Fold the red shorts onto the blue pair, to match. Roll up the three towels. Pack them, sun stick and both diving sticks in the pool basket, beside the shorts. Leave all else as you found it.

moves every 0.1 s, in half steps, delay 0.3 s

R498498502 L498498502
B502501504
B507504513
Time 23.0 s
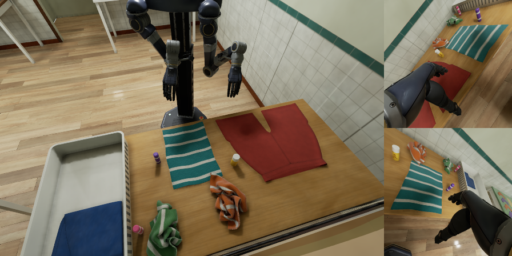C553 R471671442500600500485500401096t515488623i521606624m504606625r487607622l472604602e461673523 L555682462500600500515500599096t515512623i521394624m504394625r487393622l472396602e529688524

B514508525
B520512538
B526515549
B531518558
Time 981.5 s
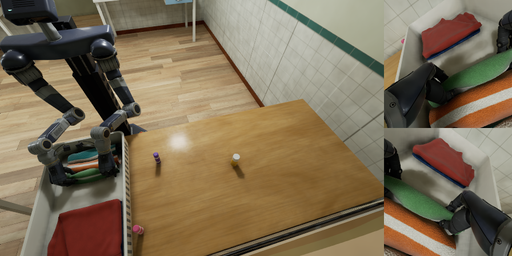C553 R338726333515598511528506404013t518523625i521552626m506551626r487547622l473549610e313702424 L379726345481598502472493596012t517469624i519441626m504442625r487444622l472412610e398706440

hold
hold
R498500500
L500498502
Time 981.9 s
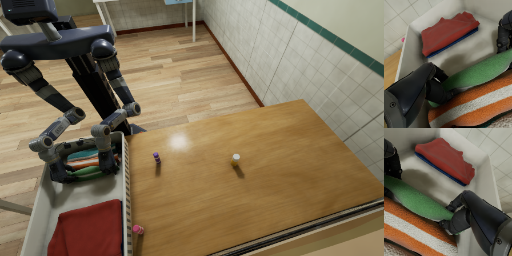C553 R337726336515598511528506404013t518523625i521552626m506551626r487547622l473549610e312703426 L378726348481598502472493596012t517469624i519441626m504442625r487444622l472412610e397706441

R497498507502500500500 L499498506
R494498511 L496498511
R493498514502500502500 L497498513
R493498514 L497498515502500500500
R495498513502500502500 L497498515
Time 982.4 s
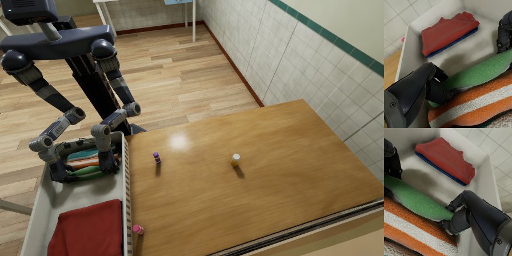C553 R337726336515598512528507404013t518523625i521552626m506551626r487547622l473549610e312704426 L378726348481598502472493596012t517469624i519441626m504442625r487444622l472412610e397707442

R495498513 L497498513
R495498513504502499500 L497498513502500502500
R495500515504502501500 L497498515504500501500
R495498515504500501500 L497496515
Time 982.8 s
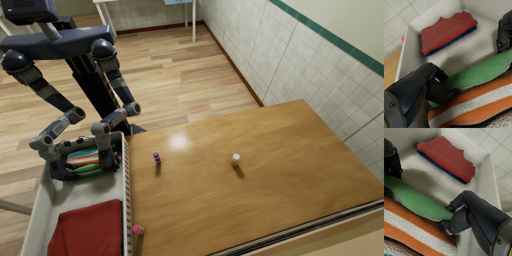C553 R336726339514598513528508404013t518523625i521552626m506551626r487547622l473549610e311704428 L377726351481598503472492596012t517469624i519441626m504442625r487444622l472412610e397708444

R495496513 L497496513
R495496513504500501500 L497498513504500501500
R495498513 L497498513
hold
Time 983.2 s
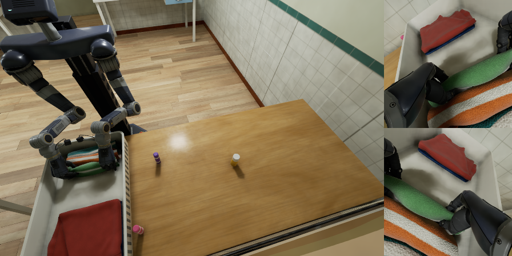C553 R336725342514598515527511404013t518523625i521551626m506550626r487547622l473549610e310705429 L376725354481598504473490596012t517469624i519441626m504442625r487444622l472412610e396708445

L499498504
R497498503
hold
hold
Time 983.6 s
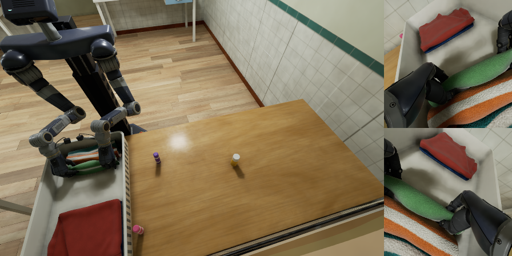C553 R335725344513598516527512405013t518523625i521551626m506550626r487547622l473549610e310705429 L375725356480598506473489596012t517469624i519441626m504442625r487444622l472412610e396709445

R498496498511500504500e522482479 L502496500513498503500
R499494496522500507500 L503494495524498505500
R501498494524500507500 L505498493524500507500
R498504492520500506500 L503504493520500506500
R499506494515500505500 L501506494515500505500m501509497
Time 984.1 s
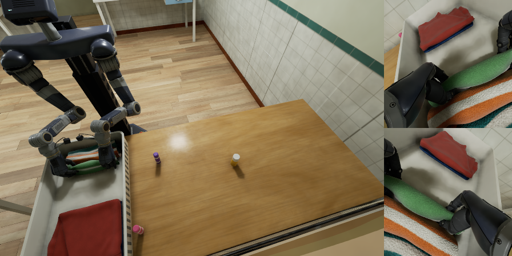C553 R335725344512597522527518405013t518523625i521551626m506550626r487547622l473549610e314702425 L376725356479597512473482594012t517469624i519442626m504443625r487444622l472412610e397706440

R499508494511500504500 L501508494511500504500
R500508492507502503500m498489494 L503510493508500500500
R500508492504502501500 L503508493m500509496
R499506496t501541485 L502506498
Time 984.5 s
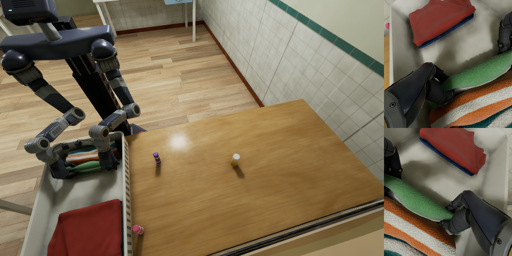C553 R335726343508593535526532409013t518523625i521551626m506550626r487547622l473549610e316698419 L376726354474593525474468591012t517469624i519442625m504443625r487445621l472412610e398702434

Rm503489495 Li501518493
hold
Li500518493
Lt501469488
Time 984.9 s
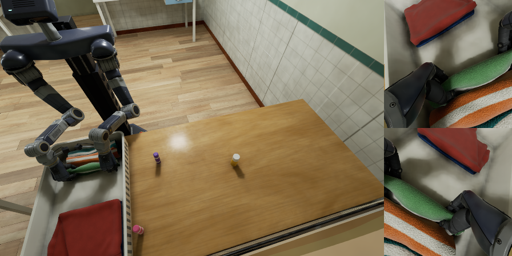C553 R336727342508593537526534410012t517523625i521551626m502549626r487546622l473549610e316697418 L376727353475593528474466590011t517470624i519443625m504444625r487445621l472412610e399702433

Rt501540486i498480491r501497498 Lt501470488r501503499
R497500505t500529492i499492497m502499498r500507501l498507501 L497502505502500502500t499481493i498507497m500500499r500495500l500498499
R495500507t498506498i501516501m501519501r498524503l496524502 L498502509t498503499i499487500m500488500r500486501l501499500
R497500505502500500500t498489499i500532500m501529500r499535501l499532501 Lt497519500i499478500m500475500r499476501l501503500
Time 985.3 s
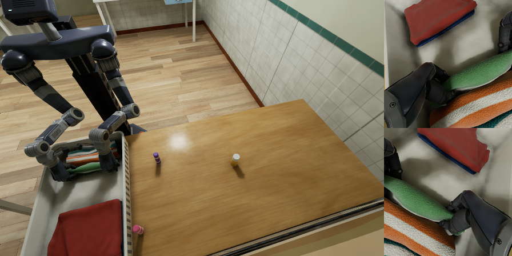C553 R336727342507593537526534409012t517522626i521550626m502549626r487546621l473549610e316697418 L376727353475593527474466590012t518470624i522443626m504444625r487445621l472412610e399702433

Rt498484499i500531498m501526499r500530499l502526499 L498502502t497522500i500474499r499480500l500499499
R500500498t498483499i499522497m502518498r502518497l502515498 Lt498521500i500478499m500480500r501484499
R499502496t499493499i500512498m503518497r502513498l502507498 L500504498t499509500i500485498m499483500r501482499
R501502496t500499500m502516498r501510498 L499504496t500501500i500491499m499485500r501484499
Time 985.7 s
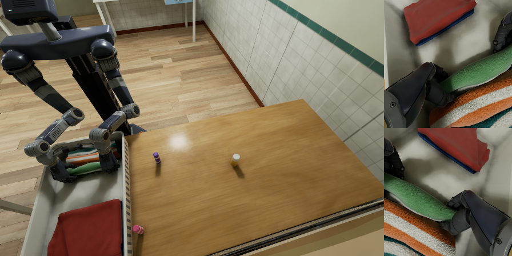C553 R335727342508593537526534410047t516514625i521578626m503574626r487576623l471580611e316697418 L376727354474592528474465590046t515485624i521423626m504425624r487426622l473414610e399702434

Rr501508499 L499504496500500502500m499487500r500486499
R502502498t500501500r500505500 L500504498i500502500
R501500496i499499500m500505501r499503501 L500504498t500499500i500506501m499492501
R501498496t500502500i500498501m499504502r499498501l500498500 L499504496i500507501m499495502r499496501
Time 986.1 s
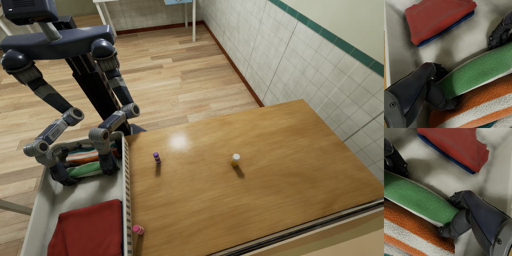C553 R335727342508593537526534410067t515508624i521589624m505589623r489588620l473587609e316697418 L376726353474593527474466590068t515493624i521407624m504412624r488412620l472412609e399701433

R501496496t500506500i500494501m499498502r499493501l500497500 L499500496i500506501m499496502r499498501
R501494496t500510500i500492501m499496502r499493501 L499496496i500504501m499497502r499499501
R503490495t500509500m499496501r499495501 L499494496m500498501r499501501
R503482495498500500500i500495500m499496500r500496500l500497500 L499486496500500500500i500501500m500499501r500502501
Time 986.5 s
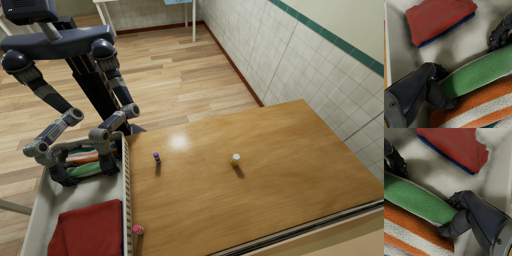C553 R335726341507593537526534410063t515510624i521587625m505590624r488587621l473585609e317696417 L377726352474593527474466590064t515492624i521414625m504410625r488408621l472412609e399701432

R501476496496500499500m500496500r500495500l500496500 L499480496498500498500i500499500m500501501r500503501
R501472496493500497500t500490500i500504500m500499500r500504500l500503500 L501472494494500499500m500503500r500504500
R501466494491500498500l500504500 L501464494491500498500m500505499r500504500
R503456493489498496500r500505500 L501456494489500496500m500504499e512488491
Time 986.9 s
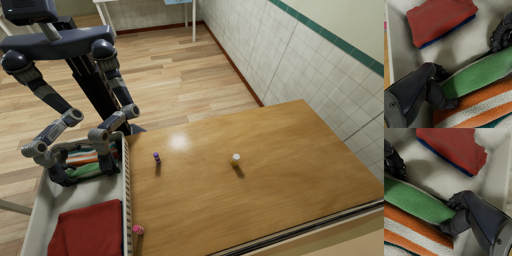C553 R336723339508593536526533409049t515519624i521580625m504585625r488580622l473581609e318695415 L377723351474593527474466590064t515492624i521416626m504409626r487410622l472412609e399700431

R503446493487498497500l500502500 L501448494487500497500
R501438496485500495500 L501438494483500496500
R501434496480500494500e513488501 L501432496480500494500
R501430496478500494500 L501430496478500494500
